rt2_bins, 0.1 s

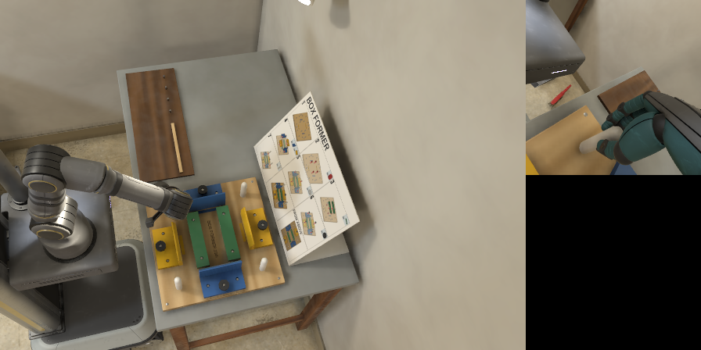R 336 30 80, 0 2 -100, -22 98 2, 11, tips 13 28 104, 20 51 105, 5 52 105. Base. Camera 354 -593 1375, 20 44 -88, 97 -24 9

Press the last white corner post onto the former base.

0 128 128 128 128 128 128 255 128 128 128 128 128 128 128 128 128 128 128 128
